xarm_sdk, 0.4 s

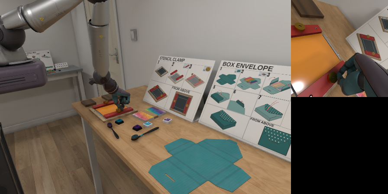R 470 27 38, 1 -1 -100, 91 42 1, 0, tips 13 51 116, 17 54 123, 6 44 64, -10 43 57, -21 41 52. Base. Camera 69 -862 419, 50 80 -32, 83 -55 -8
arm.set_servo_cartesian([470.2, 26.6, 38.2, 179.4, 0.7, 114.8])
arm.set_gripper_position(0)
arm.move_thumb(13.4, 50.9, 116.4)
arm.move_index(16.6, 54.5, 122.9)
arm.move_middle(6.4, 44.0, 64.2)
arm.move_ring(-10.1, 42.8, 57.3)
arm.move_little(-21.3, 41.5, 51.9)
base.move(0.0, 0.0, 0.0)

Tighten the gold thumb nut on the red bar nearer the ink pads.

arm.set_servo_cartesian([461.9, 35.4, 37.9, 180.1, 0.2, 106.4])
arm.move_thumb(17.8, 58.7, 114.0)
arm.move_index(20.7, 32.9, 113.0)
arm.move_middle(6.4, 45.0, 63.3)
arm.move_ring(-10.1, 42.7, 56.4)
arm.move_little(-21.3, 41.5, 50.9)
base.move(0.1, 0.2, 0.1)
